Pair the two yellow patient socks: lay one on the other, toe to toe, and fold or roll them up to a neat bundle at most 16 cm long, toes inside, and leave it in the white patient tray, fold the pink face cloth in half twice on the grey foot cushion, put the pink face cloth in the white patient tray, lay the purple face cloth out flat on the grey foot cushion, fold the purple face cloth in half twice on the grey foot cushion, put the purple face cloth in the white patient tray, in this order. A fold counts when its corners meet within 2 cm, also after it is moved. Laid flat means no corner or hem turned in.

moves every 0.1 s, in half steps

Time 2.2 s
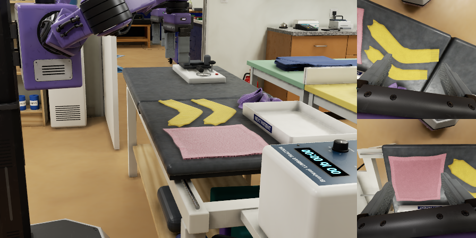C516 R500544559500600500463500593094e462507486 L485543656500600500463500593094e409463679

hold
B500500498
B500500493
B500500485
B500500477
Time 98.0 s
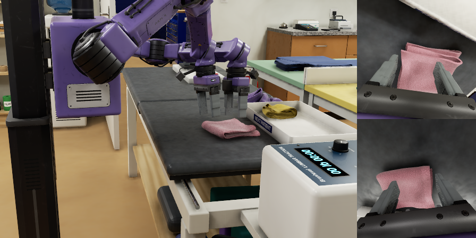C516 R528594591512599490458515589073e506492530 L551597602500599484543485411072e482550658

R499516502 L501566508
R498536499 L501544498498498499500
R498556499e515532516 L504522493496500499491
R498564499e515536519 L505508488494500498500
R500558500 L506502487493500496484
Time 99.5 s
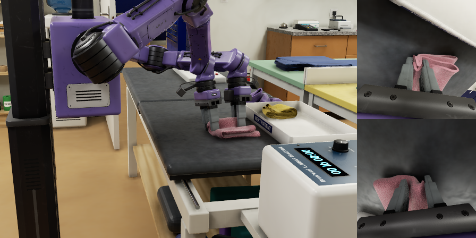C516 R531606587516597481457524587025e507497535 L555605596507596472543472414015e481556657

R508500485491500498500 L501500496498500499491
R505500486493500496490 L501500498500500500493
R505500488496500499490 L501502498500500500493
R502500491497500500491 L501502498500500500493
R502500494500500500491
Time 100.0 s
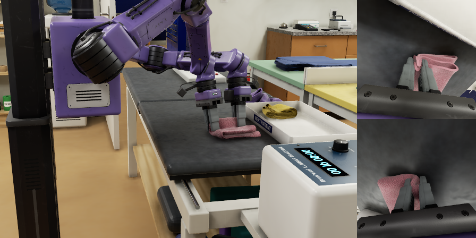C516 R532605585518596478457528586016e506497536 L555605596507596472543472414014e481556657

R501500496500500500492
R500500497500500500492
R500502497500500500492
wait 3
R503496497499500502500 L501496498
R508468488 L506468490e511490491
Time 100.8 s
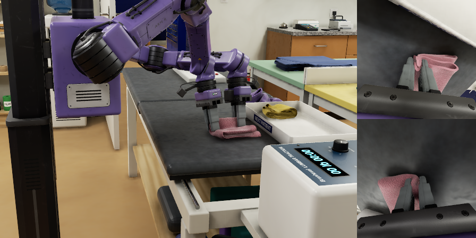C516 R532605584518596478457528586015e506497536 L555605596507596472543472414014e481556657

R514436478500498500500 L513434479498498499500e518476486
R526404467498488496500e491444444 L523400477497488495500e519460490
R537386464495476490500e485438436 L527380481495476488500e516450500
R552380466489460482500e479440436 L534370495492460482500e504448517
R568382474487448475500e478448440 L539372510489448477500e495452527
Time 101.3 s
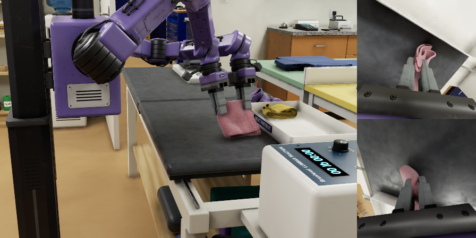C516 R538587578525594478449532580014e504486525 L559586593515595472550468420014e483548656

R591398487485440471500e490468451 L556386528487440472500e490460526
R615416503485436471500e506490463 L574408544485436471500e493470520
R637444517485436471500e524514479 L591438554485436471500e495484512
R651468529485434471500e536534489 L600466562484434470500e496496505
R658488538485434468500e546548496 L603486567485434468500e500504500
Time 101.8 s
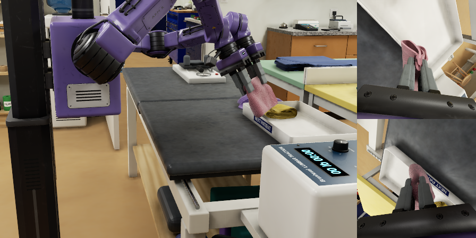C516 R561571579550585486428550549013e506485518 L574569601544586476571450451013e482543659

R659496544485434468500e551558500 L603496567485434468500e504508493
R660498548487434467500e552566501 L602500566487434470500e509510484
R659500549487434470500e551574502 L599506563487434470500e514510475
R656512552487434470500e550586507 L594522559487434470500e518516468
R646528552487436470500e546596511 L588540554487438470500e519522461
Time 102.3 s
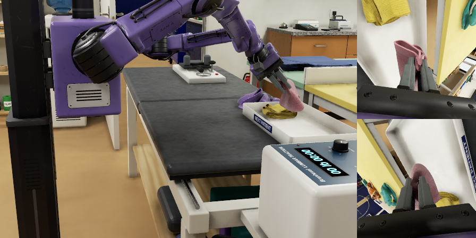C516 R593571589568573506427568509013e516499518 L595569614568573495573432492012e485544656

R622560543491446474500 L575570542490450475500e520530456
R590584534493460481500 L556592530493464483500e516536458
R535590518494476498500 L517594515494478500500e505534473
R489580504494488516500 L479584503494490516500e501526490
R457564494492496530500 L453568493493496532500e498516496
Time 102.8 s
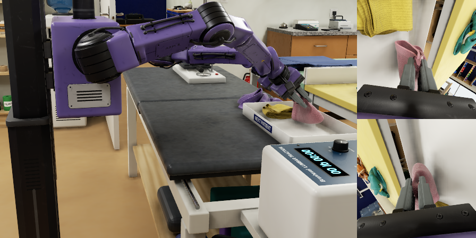C516 R609585594570568521433573487013e522516521 L604585620573568509567427513012e487550649

R445556489491500540500 L443558489491498540500
R443554489490500545500 L441552488492498546500
R442552487490500547500 L443552489490500547500
R441552488490500550500 L441550488490500550500
R440546487492500549500 L441546488489500549500
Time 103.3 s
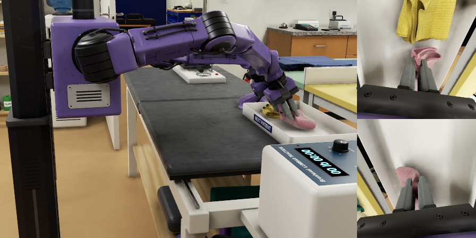C516 R598596592547587516415549483013e524521520 L592596618549587504585451518012e488551647

R443546489491500543500 L445544486491500543500e510508471
R450542490492500536500 L451540489492500536500
R467530495494498524500 L467530492
R484516497498500514509 L483516498497500513510
R496508499498500509500 L496508499498500509500
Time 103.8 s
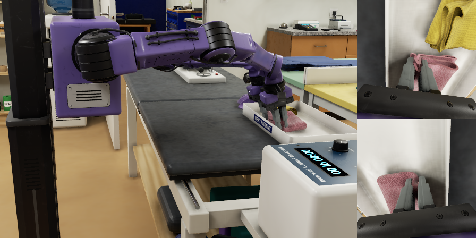C516 R589604591526596512406528480015e525527521 L584603616529596500594472520022e489552644

R503506500499500507510 L504504501499500510500
R507506501498500509509 L510504501499500510500
R511504502498500509511 L510504501499500510515
R510504504496500510500 L510504501498500509500
R511502502498500509523 L509502502498500509512
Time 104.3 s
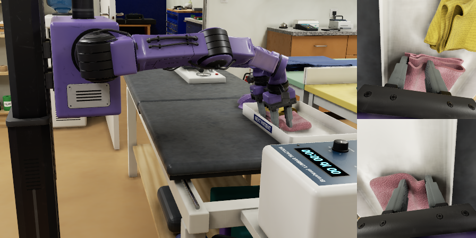C516 R591604591520597511404522480036e523531526 L585604616522597499596478520037e491550637

R509502502498500509500 L509502502498500509500
R507502501498500509513 L509502502498500509512
R504502501499500507500
R503500500499500504505 L503500500500500503500
R498486499
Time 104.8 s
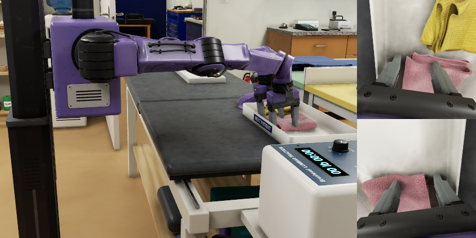C516 R592605591515598510403516480066e520537533 L587604616518598497597483520060e494546629

R494474498500500500506
R491458498
R490452496 L500498500500500500505
R491456498 L497488500
R493466499 L494472500500500500508
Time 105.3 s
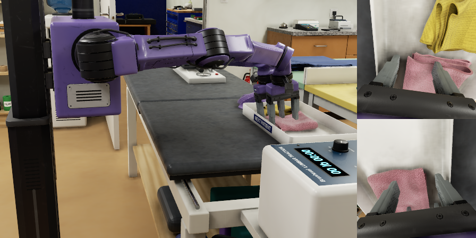C516 R590597591515598510403516480072e522530528 L586604616517598498597483520066e494546629

R497480500 L490452499
R498490499500500500503 L489440498
R500496500 L491450498
hold
R500500500 L497490500
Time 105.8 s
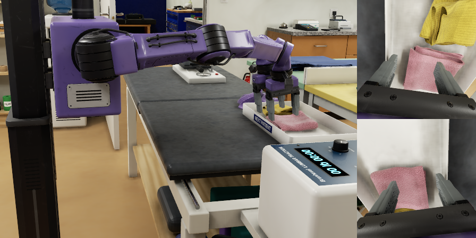C516 R590595591515598510403516480075e522529527 L585595616518598498596483520074e493544634

hold
hold
hold
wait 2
R488464495 L496470507
R474432485500502500500e511444448 L491442522502502501492e497484516
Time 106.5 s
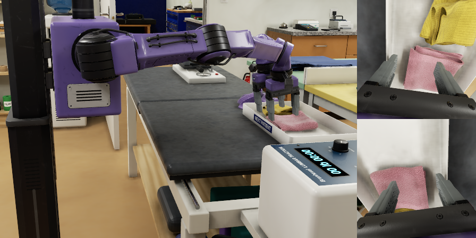C516 R590594591515598510403516480075e523528527 L585594616517598498597484520074e493544635

R445416462499508502500 L479428554502504504500
R418426439499516504489 L467438583502506507492
R396450422498528509500 L459460607502508510500
R387472411498536511485e488416380 L455478618501508511491e472500568
R381486406497542516500e480428389 L454488622502508513500e471504563
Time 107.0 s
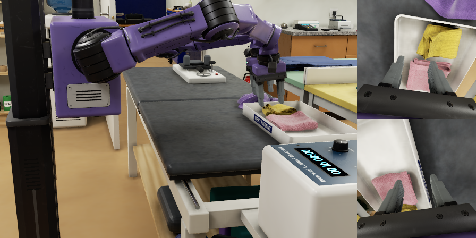C516 R574581579513599507401514493053e523509506 L579583632513599498598488516048e490541646

R380492403497544516489e472438395 L453494623502508513492e470504559
R378492403497544516500e466442403 L453504623504508511500e471504554
R379492404495544514494e460448409 L454518619504508511500e470508549
R382492407495542514500e456454413 L458540605502508510500e474516538
R390494413495540514500e455462421 L467558586503508508500e479522527
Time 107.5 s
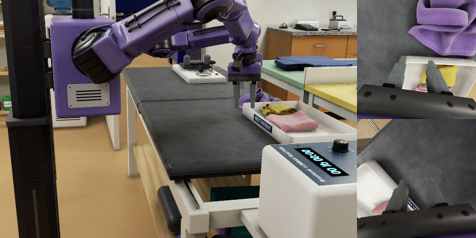C516 R550579560506600503403505523036e516497485 L569584657505600499599495510040e484542657

R407496427497534513500e460472433 L478564558e484526518
R425496442496526510500e467480450 L487560533
R452498463496518507500 L494540516
hold
L500506503500500500500
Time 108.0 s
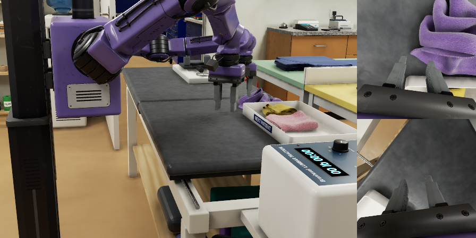C516 R536578549500600500408500539036e510493475 L566595665503600501600497507040e481547660

hold
L500500500
hold
L498516499
L497548497
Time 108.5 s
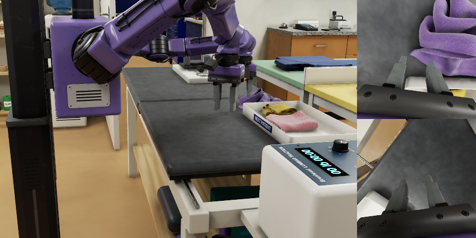C516 R536578549500600500408500540036e510493475 L566596665503600500600497508040e481547660

L495570496500498500500
L494574495
L498556496
L503532497500500497500
L508514499500500497492
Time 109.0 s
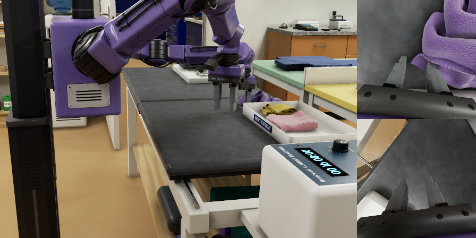C516 R536578549500600500408500540036e510493475 L566607664503600500600497508037e481551659

L511506502500500497500
L514506502500500497490
L514506502
L513504501500500497492
L513504501
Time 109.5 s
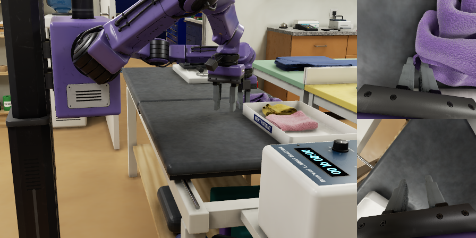C516 R536578549500600500408500540036e510493475 L569607664506600500599494508015e482550657

L511504502500500497493
L509504502500500500493
L504504501500500500495
hold
hold
hold
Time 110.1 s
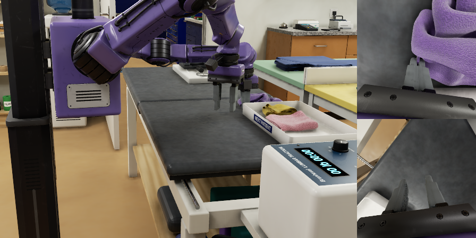C516 R536578549500600500408500540036e510493475 L570607664506600500599494508003e483550656

hold
L472496499503494500500e468520539
L442486497504488498500e437532572
L409480494507482498500
L390474489507478498500
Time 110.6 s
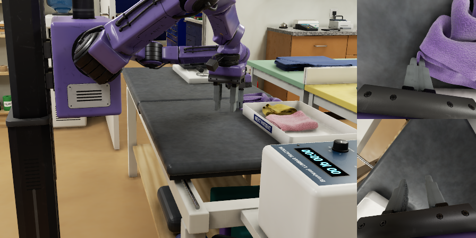C516 R536578549500600500408500540036e510493475 L561605664508600504599492515003e475553665

L380478479508476499500
L376484471507474501500e404496573
L377492464507474501500e413492559
L380496455507474501500e421492548
L386498445508476499500e437490535
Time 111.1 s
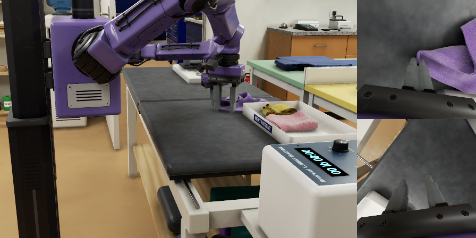C516 R536578549500600500408500540036e510493475 L537602657508599511594489531003e456553680

L392500432508476499500e451488526
L400500423508474499500e467492516
L410498415508474499500
L416498408508474499500
L423500403508474499500
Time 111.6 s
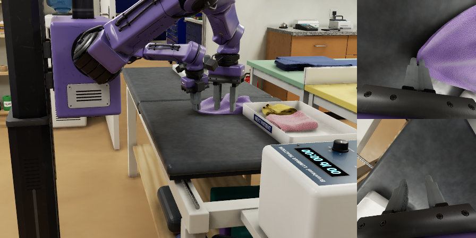C516 R536578549500600500408500540036e510493475 L520602643507598518588485545003e449551684

L431500397508474499500
L439500393510474498500e558496474
L449502388510476498500e577498458
L457504385510476498500e589494448
L467504383510476498500e601484434
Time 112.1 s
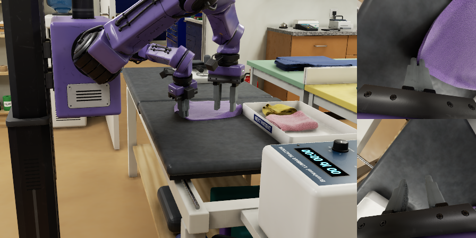C516 R536578549500600500408500540036e510492475 L507603618504596527578480559003e461550678

L474504381510474498500e604478424
L480504384510476498500e602476411
L486504389507476498500e592476405
L491504404507480498500e575480412
L495504424504484498500
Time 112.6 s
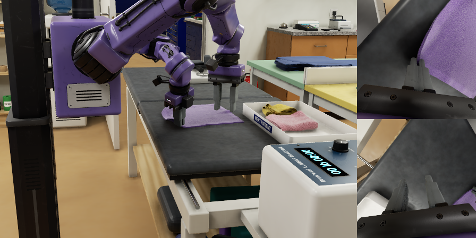C516 R536578549500600500408500540036e510492475 L503604598501594533568475569003e481545660

L498502451
L500502476501494498500
L499500492
hold
hold
hold
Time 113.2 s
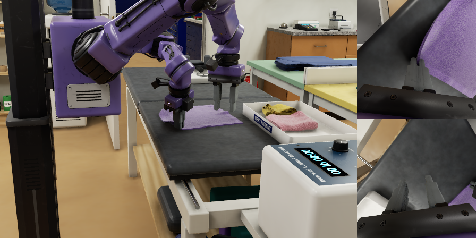C516 R536578549500600500408500540036e510493475 L503604592500594534565474572003e486543654

B500500495
B501500481
B503500463
R500500497 B503500452
R501500496 L503500497 B503500452
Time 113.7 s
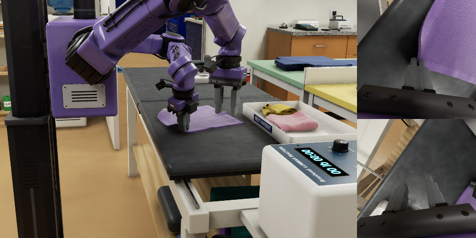C516 R536578536500600500413500550036e503493468 L508604583504594534572474564003e495544648

B502500462
B501500480
hold
R499500504 L499500504
R500500503
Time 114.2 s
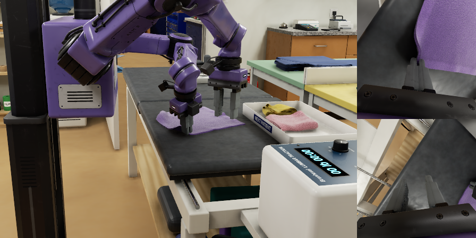C516 R535578531500600500416500554036e497493462 L510604578506594534575474560003e502543643

hold
hold
L490500472500502497500
L481502446498504496500
L471504418498504496500e523498422
